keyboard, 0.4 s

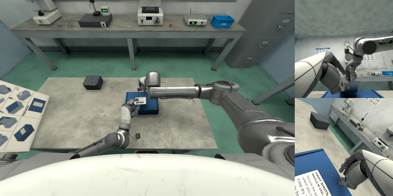R -30 583 465, 1 100 0, -45 0 89, 14, tips 16 34 135, 26 64 136, 7 64 136, -11 43 71. L -59 524 316, 47 39 79, 30 78 -56, 12, tips 15 -29 133, 16 -68 136, 7 -47 79, -11 -43 71. Base. Head 0 56. Camera 677, 0 83 56, 100 0 0

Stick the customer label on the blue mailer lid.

R> x5 thumb 1 4 0 L> a27 r18 s12 x2
